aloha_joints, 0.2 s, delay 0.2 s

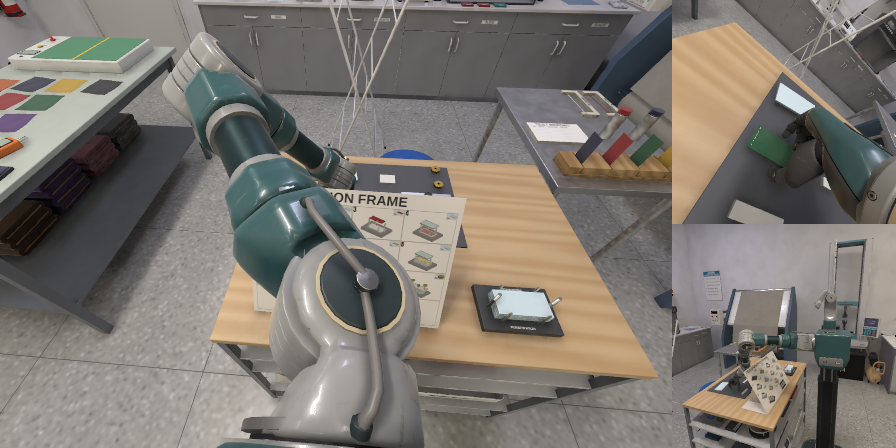R joints 107 53 127 99 152 34 68, 101 -685 21, -1 -1 -100, -1 -100 1, 34, tips 15 13 124, 15 80 126, 6 43 74, -10 40 66, -21 39 59. Torso joints 723. Base. Head -86 50. Camera 57 -83 640, 5 -64 -77, -100 -7 0
[1.862, 0.932, 2.223, 1.732, 2.659, 0.589, 1.182, 0.35, 0.015, 0.013, 0.124, 0.015, 0.080, 0.126, 0.006, 0.043, 0.074, -0.010, 0.040, 0.066, -0.021, 0.039, 0.059, 0.723, 0.000, 0.000, 0.000, -1.498, 0.874]

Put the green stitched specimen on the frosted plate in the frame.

[1.859, 0.934, 2.226, 1.729, 2.661, 0.588, 1.181, 0.24, 0.015, 0.019, 0.124, 0.015, 0.075, 0.126, 0.006, 0.043, 0.074, -0.010, 0.040, 0.065, -0.021, 0.039, 0.060, 0.723, 0.000, 0.000, 0.000, -1.496, 0.874]
